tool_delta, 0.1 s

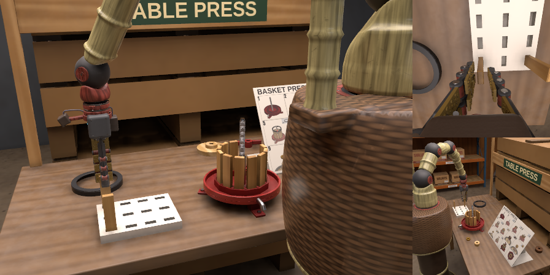R -276 416 910, 0 100 0, 32 1 -95, 24. Base. Camera 526, -1 32 95, 100 2 0

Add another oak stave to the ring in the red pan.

R500500499500500500476 B500500500
